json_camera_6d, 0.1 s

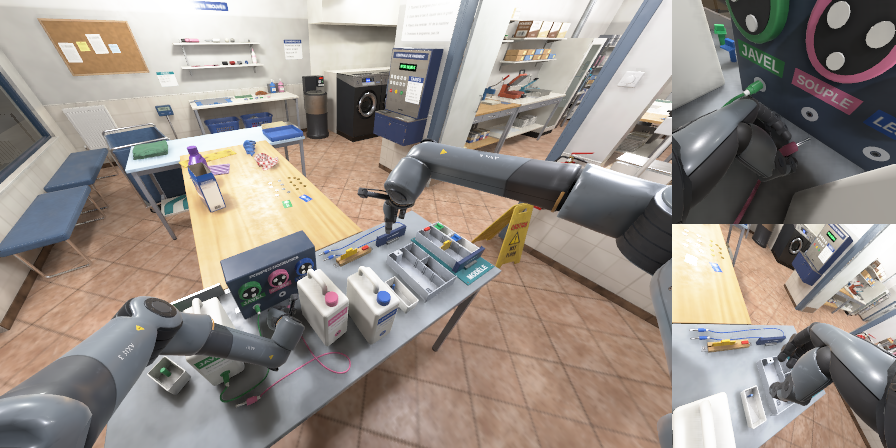R 158 -2 663, 1 78 63, 28 -61 74, 34, tips 17 22 124, 26 72 124, 6 72 124, -13 40 67. L -183 328 851, 26 16 95, 96 -8 -26, 15, tips 17 -24 123, 25 -67 125, 6 -43 75, -13 -40 67. Base. Camera 1687, 0 -77 -63
{"right": {"position": [0.158, -0.002, 0.663], "rotation": [-0.961, -0.170, 0.219, 0.277, -0.608, 0.745], "gripper": 0.034, "thumb": [0.017, 0.022, 0.124], "index": [0.026, 0.072, 0.124], "middle": [0.006, 0.072, 0.124], "ring": [-0.013, 0.040, 0.067]}, "left": {"position": [-0.183, 0.328, 0.851], "rotation": [-0.030, -0.984, 0.177, 0.964, -0.076, -0.255], "gripper": 0.015, "thumb": [0.017, -0.024, 0.123], "index": [0.025, -0.067, 0.125], "middle": [0.006, -0.043, 0.075], "ring": [-0.013, -0.040, 0.067]}, "base": [0.000, 0.000, 0.000]}

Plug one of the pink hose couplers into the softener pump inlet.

{"right": {"position": [0.157, -0.002, 0.664], "rotation": [-0.961, -0.169, 0.219, 0.277, -0.607, 0.745], "gripper": 0.034, "thumb": [0.017, 0.021, 0.123], "index": [0.026, 0.073, 0.124], "middle": [0.006, 0.072, 0.124], "ring": [-0.013, 0.040, 0.066]}, "left": {"position": [-0.183, 0.331, 0.852], "rotation": [-0.033, -0.982, 0.184, 0.963, -0.081, -0.259], "gripper": 0.011, "thumb": [0.017, -0.028, 0.123], "index": [0.025, -0.064, 0.124], "middle": [0.006, -0.043, 0.075], "ring": [-0.013, -0.040, 0.066]}, "base": [0.000, 0.000, 0.000]}
